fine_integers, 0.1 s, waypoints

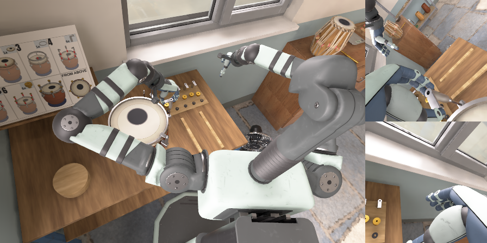R 626 -5 320, 5 23 -97, 98 -22 0, 81, tips 13 -10 103, 17 89 104, 3 90 105, -11 90 102. L 398 242 328, -3 -1 -100, -50 87 0, 31, tips 12 -16 105, 20 -60 106, 5 -60 105, -8 -36 47. Base. Camera -144 272 1012, 54 -11 -83, 1 -99 13
62626,-461,32017,-23237,-18580,-2781,8060,1276,-1047,10326,1749,8898,10426,331,8964,10527,-1054,8992,10217,39821,24222,32776,8043,-30070,95,3119,1233,-1621,10479,1976,-5992,10551,539,-6008,10515,-837,-3552,4703,0,0,0

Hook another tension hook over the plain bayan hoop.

62641,-495,31978,-23189,-18641,-2877,8060,1311,-1016,10319,1721,8908,10406,329,8961,10529,-1056,8988,10219,39821,24222,31276,8059,-30113,106,1666,1329,-2911,10265,1882,-5381,10437,541,-5395,10410,-832,-3461,4778,-4,-8,-1
